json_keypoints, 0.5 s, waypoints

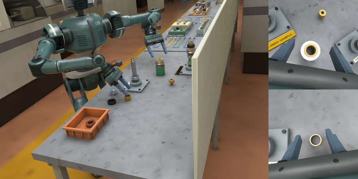R 552 -33 61, 44 41 -80, 68 -73 0, 57. L 415 297 141, 61 -10 -79, -17 -99 -1, 83. Base. Camera 1579 -593 617, -78 46 -43, 55 83 -11
{"right": {"points": [498.9, -82.8, 156.2, 525.4, -4.9, 60.7, 578.1, -61.0, 60.6]}, "left": {"points": [341.8, 308.6, 235.3, 406.1, 246.0, 140.5, 423.5, 347.7, 141.3]}, "base": [0.0, 0.0, 0.000]}

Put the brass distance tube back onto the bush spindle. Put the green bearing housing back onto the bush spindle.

{"right": {"points": [498.1, -84.2, 116.1, 528.0, -10.1, 20.5, 573.6, -58.8, 20.4]}, "left": {"points": [341.9, 308.6, 171.9, 407.1, 251.4, 77.0, 422.6, 342.1, 77.7]}, "base": [-0.1, 0.0, 0.000]}
